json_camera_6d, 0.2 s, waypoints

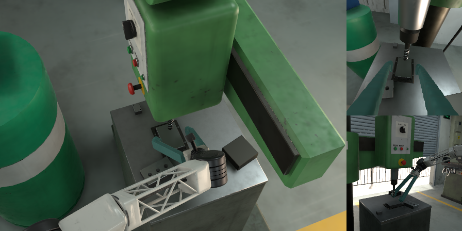R 1 87 1588, -26 -17 95, 93 -29 21, 106. Camera 1450, 1 -55 -84
{"arm": {"position": [0.001, 0.087, 1.588], "rotation": [-0.244, -0.941, -0.233, 0.933, -0.293, 0.209], "gripper": 0.106}}

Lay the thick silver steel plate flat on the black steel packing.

{"arm": {"position": [-0.003, 0.082, 1.604], "rotation": [-0.243, -0.942, -0.233, 0.934, -0.292, 0.207], "gripper": 0.106}}
